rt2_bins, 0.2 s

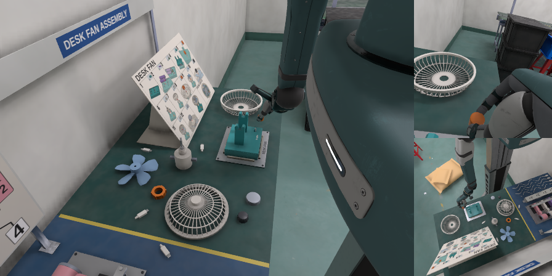R 158 -529 77, 43 -21 -88, -43 -90 0, 7, tips 15 32 124, 15 63 125, 6 45 63. Base. Camera 222 256 608, 13 -77 -63, -99 -14 -4

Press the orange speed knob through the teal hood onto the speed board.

0 135 149 129 127 129 132 255 128 128 128 128 128 128 128 128 128 128 128 128
